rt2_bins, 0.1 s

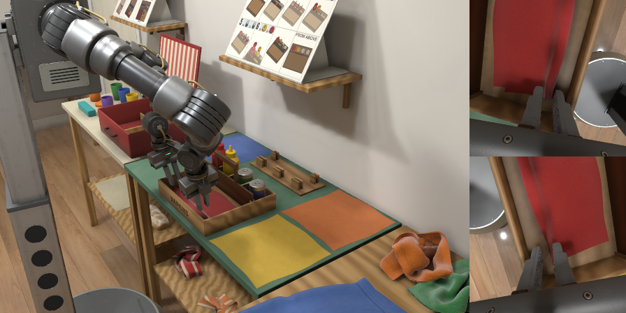R 367 -258 69, 16 21 -97, 97 13 19, 16. L 339 -70 69, 20 -10 -97, -97 -14 -18, 16. Base. Camera -45 -1450 842, 36 82 -44, 91 -42 -3

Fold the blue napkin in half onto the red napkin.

0 128 128 134 128 132 128 218 128 128 134 127 132 128 218 128 128 128
